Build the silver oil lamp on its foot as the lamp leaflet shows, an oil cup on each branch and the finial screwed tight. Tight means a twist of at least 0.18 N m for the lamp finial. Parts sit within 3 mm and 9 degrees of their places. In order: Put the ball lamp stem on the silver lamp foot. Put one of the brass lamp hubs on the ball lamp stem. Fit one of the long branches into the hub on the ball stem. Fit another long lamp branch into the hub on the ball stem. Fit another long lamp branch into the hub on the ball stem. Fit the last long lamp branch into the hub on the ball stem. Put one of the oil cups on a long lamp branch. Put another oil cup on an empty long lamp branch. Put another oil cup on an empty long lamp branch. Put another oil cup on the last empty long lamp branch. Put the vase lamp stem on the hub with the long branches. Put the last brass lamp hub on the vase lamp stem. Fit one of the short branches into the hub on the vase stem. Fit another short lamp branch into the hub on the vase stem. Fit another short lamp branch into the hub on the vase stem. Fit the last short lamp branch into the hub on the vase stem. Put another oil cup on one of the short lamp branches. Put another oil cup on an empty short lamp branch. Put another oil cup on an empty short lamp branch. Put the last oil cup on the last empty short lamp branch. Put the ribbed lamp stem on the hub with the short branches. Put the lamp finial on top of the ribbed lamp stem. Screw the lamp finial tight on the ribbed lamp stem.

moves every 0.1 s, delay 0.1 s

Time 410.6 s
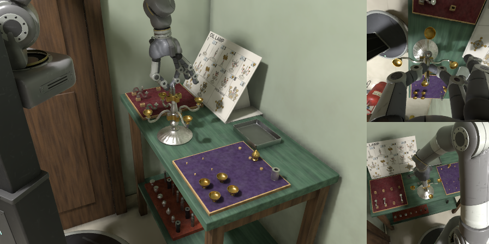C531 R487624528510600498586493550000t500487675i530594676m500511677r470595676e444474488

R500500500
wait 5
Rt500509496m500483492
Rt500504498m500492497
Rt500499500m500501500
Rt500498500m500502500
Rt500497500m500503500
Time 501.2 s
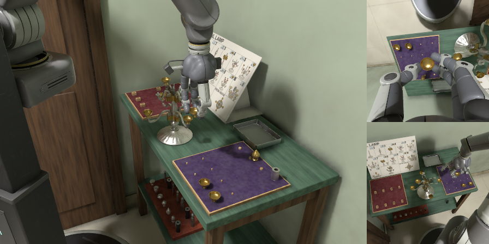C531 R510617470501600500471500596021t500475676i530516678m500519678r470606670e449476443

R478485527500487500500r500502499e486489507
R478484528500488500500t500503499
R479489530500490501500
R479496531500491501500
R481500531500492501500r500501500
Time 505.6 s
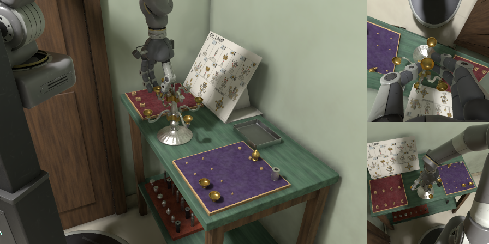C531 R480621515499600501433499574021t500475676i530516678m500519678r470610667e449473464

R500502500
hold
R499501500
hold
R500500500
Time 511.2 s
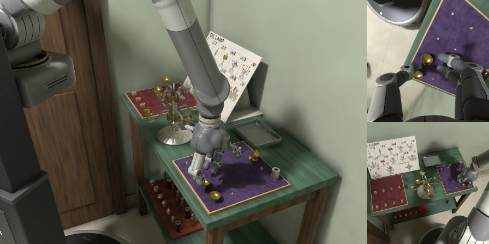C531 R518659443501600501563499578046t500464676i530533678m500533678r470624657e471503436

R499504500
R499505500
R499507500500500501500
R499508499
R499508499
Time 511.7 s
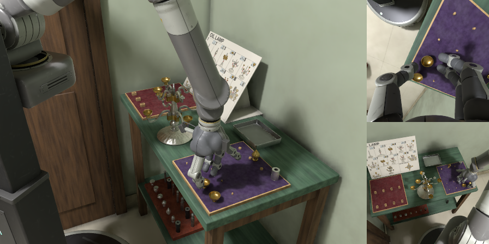C531 R517662442500600501563499578046t500464676i530533678m500533678r470624657e472505436

R499507500
R499506500
R500506500499500500500
R500505499
R500504500
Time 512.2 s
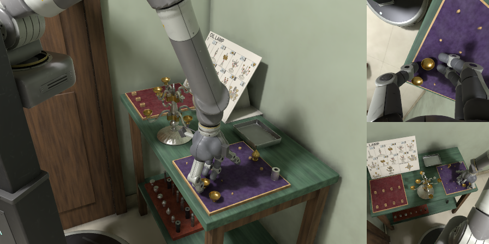C531 R517666442500600500563500578046t500464676i530533678m500533678r470624657e474508436

hold
R500501501
hold
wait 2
Rt500506500i500495500m500495500
hold
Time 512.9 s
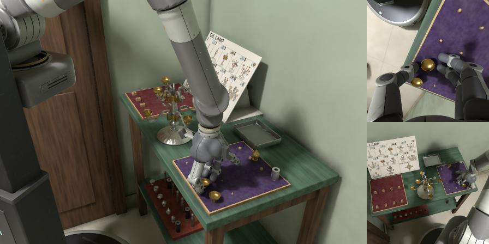C531 R517667442500600500563500578046t500464676i530533678m500533678r470624657e475509437

Rt500506500i500495500m500495500
Rt500506500i500495500m500495500
Rt500506500i500495500m500495500
Rt500506500i500495500m500495500
Rt500506500i500495500m500495500
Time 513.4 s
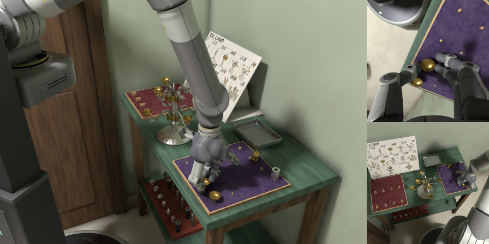C531 R517667442500600500563500578029t500474676i530525678m500525678r470624657e475509437

Rt500500499i500495500m500499500
Rt500500499i500495500m500500499
Ri500495500
Ri500495500
Ri500495500
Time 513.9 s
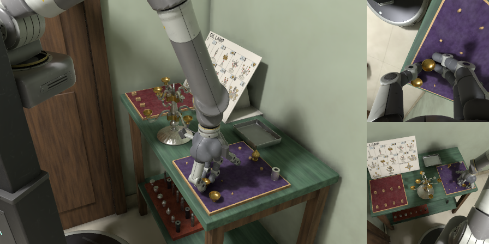C531 R517667442500600500563500578028t500474676i530518678m500526678r470624657e475509437

Ri500495500
Ri500495500
Rt500502499i500499499m500499500
Rt500506498i500498498m500497499r500498502
Rt500508498i500496498m500494499r500493506
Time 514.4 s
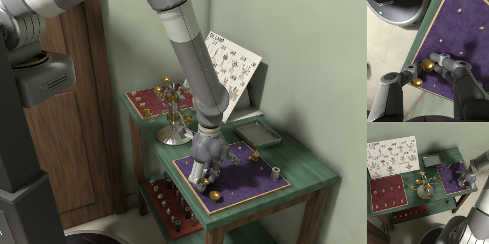C531 R517667442500600500563500578028t500474676i530513679m500526678r470624657e475509437

Ri500495498r500492507
Rr500492507
Rt500507498i500495498m500494498r500492506
Rt500505499i500496499m500495499r500492506
Rr500493505
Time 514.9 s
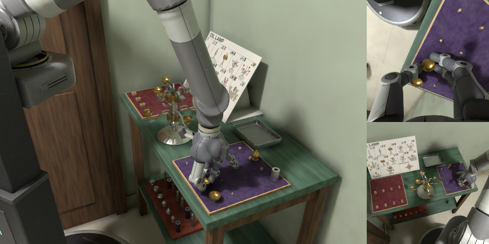C531 R517667442500600500563500578025t500476675i530513678m500525678r470614666e475509437

Rt500504499i500497499m500496499
Rr500499501
hold
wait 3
R499499500r500502498
R499498500t500503499i500498500m500497499r500504497
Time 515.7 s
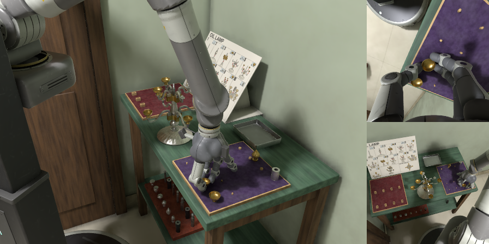C531 R517667442500600500563500578026t500476676i530513678m500525678r470607671e475509437

R500496500r500505496
R500495500i500499499r500507495
R500494500t500502499i500498499m500497499r500508494
R500493500r500508494
R500488500r500508494
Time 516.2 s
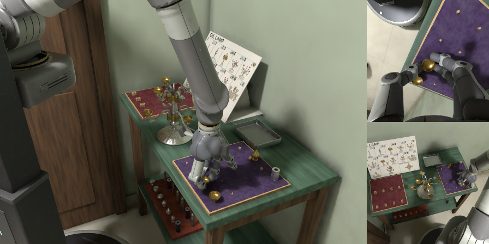C531 R517664442501600500563500578026t500475676i530514678m500525678r470608670e473507437

R500482501m500498499r500508494
R500472502500501500500
R500466505501501500500e483476497
R500466511e483477500
R500469516500499500500e486479506
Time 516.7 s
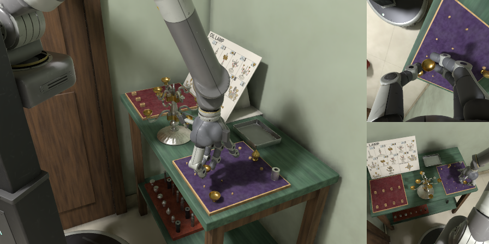C531 R517652444501600500564499577027t500475676i530514678m500525678r470611668e468498437

R500472521t500503499m500497499r500504497
R500474524500498501500t500504499
R499475524500498501500r500503498
R501474524500498500500
R501473525
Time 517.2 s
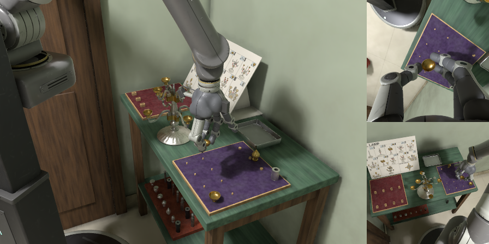C531 R517637455501600500562499579026t500475676i530514678m500525678r470612668e461487443

R499475526500498501500
R497479528
R496482531500499500500
R496484532500499500500
R496484533501498500500
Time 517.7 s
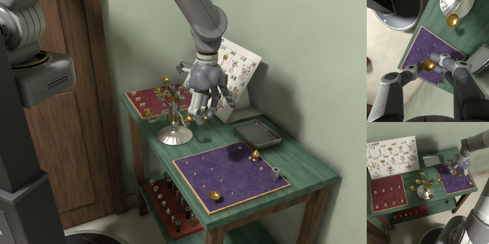C531 R516623472501600500559499581026t500476676i530514678m500525678r470614666e455479453

R496483534
R494483535500498501500
R494484535
R496484534500499500500
R497485533500499500500
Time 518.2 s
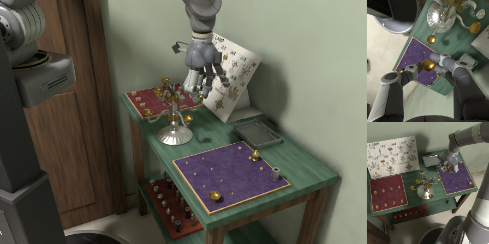C531 R513615489501600500557499582026t500476676i530514678m500525678r470614666e452475459

R497487534500498500500
R498492536
R498496536501498500500e505504511
R496499536e506505511
R494500535500498500500
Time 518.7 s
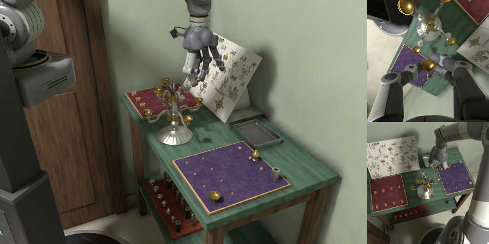C531 R512609508501600500554499584026t500476676i530514678m500525678r470614666e451475467

R493502535500498500500
R492506533
R492511525
R493515516
R495515507
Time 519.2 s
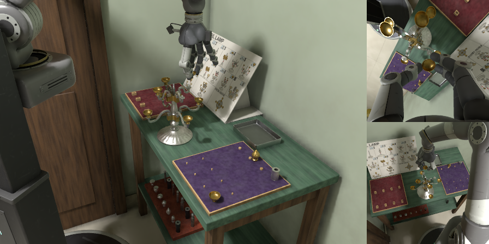C531 R508612526501600500553499585026t500476676i530514678m500525678r470614666e454478476

R498512502
R500507500
R500502500
hold
hold
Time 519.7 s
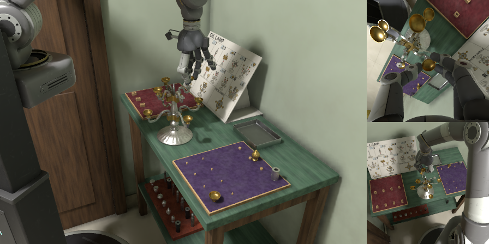C531 R507617528501600501553499585026t500476676i530514678m500525678r470614666e456480478

hold
R499501500501500500500
R499501499502500500500
R498501498503500500500
R498500498504500501500
